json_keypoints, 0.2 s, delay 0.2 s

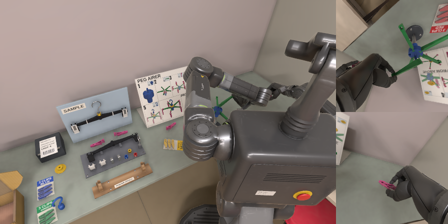R 574 -243 982, 23 27 -94, 95 12 27, 8, tips 16 30 124, 16 62 126, 7 44 67, -10 42 59, -22 41 54. L 501 -27 1032, 87 45 -19, -5 47 88, 0, tips 15 -36 124, 16 -56 125, 7 -45 63, -10 -43 56, -22 -42 51. Base. Camera -364 306 1709, 73 2 -68, 4 -100 1
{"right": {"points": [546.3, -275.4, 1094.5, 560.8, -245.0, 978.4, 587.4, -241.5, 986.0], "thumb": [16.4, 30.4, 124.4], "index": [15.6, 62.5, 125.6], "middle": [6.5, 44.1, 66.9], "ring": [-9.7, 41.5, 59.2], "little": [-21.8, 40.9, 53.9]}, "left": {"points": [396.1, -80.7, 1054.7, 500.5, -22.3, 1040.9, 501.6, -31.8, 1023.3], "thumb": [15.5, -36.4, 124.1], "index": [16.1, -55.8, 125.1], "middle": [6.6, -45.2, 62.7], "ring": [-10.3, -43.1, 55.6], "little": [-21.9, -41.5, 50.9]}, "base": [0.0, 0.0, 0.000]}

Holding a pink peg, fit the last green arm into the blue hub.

{"right": {"points": [546.5, -275.2, 1094.5, 564.7, -244.4, 979.6, 583.8, -241.9, 985.0], "thumb": [16.8, 35.2, 123.4], "index": [15.5, 56.3, 123.6], "middle": [6.4, 44.2, 66.3], "little": [-21.6, 40.8, 54.1]}, "left": {"points": [393.4, -92.3, 995.7, 507.5, -55.1, 1005.5, 509.1, -60.5, 986.3], "thumb": [16.9, -50.9, 118.5], "index": [18.9, -41.7, 119.5], "middle": [6.5, -45.2, 62.6], "ring": [-10.6, -43.4, 55.4], "little": [-21.5, -41.5, 50.9]}, "base": [0.0, -0.1, 0.000]}
